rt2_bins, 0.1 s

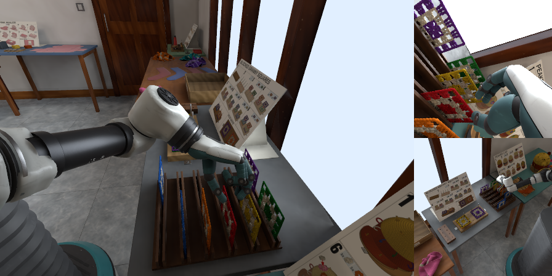R 266 -657 129, -32 -37 -87, 57 -81 14, 20, tips 15 29 124, 24 64 125, 7 65 125, -10 40 66, -21 39 60. Base. Camera -1 -700 445, 78 29 -56, 37 -93 3

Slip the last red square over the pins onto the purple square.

0 128 128 124 128 128 128 202 128 128 128 128 128 128 128 128 128 128 128 128 128 128 128 128 128 128
